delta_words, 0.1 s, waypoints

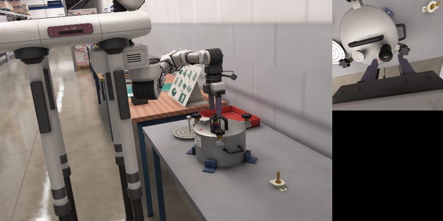R 174 402 1287, 0 100 -1, 29 -1 -96, 56. Base. Camera 660, -3 29 96, 100 9 0

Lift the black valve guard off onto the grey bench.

R down 3 away 5 tipaway 0 B500500500
